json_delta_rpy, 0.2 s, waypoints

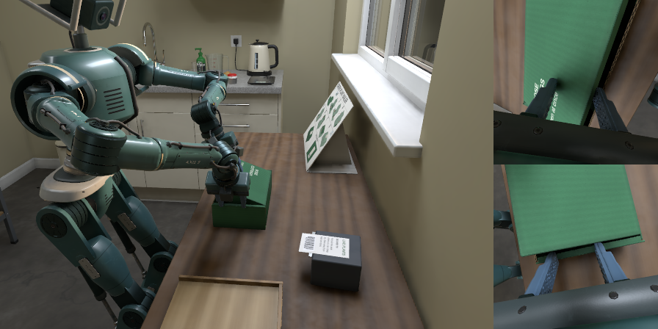R 461 -124 89, 1 48 -88, 100 -2 0, 54. L 435 25 113, 37 0 -93, -93 2 -37, 54. Base. Camera 619 -1022 618, -12 90 -41, 99 12 -2

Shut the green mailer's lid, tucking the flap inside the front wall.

{"right": {"position": {"x": -1.1, "y": 1.2, "z": -6.8}, "rotation": {"roll": -0.3, "pitch": -0.2, "yaw": 0.3}}, "left": {"position": {"x": 0.5, "y": 1.0, "z": -3.8}, "rotation": {"roll": 0.0, "pitch": 2.5, "yaw": 0.0}, "grip": 0.55}, "base": {"forward": 0.0, "left": -0.1, "turn_left": 0.0}}
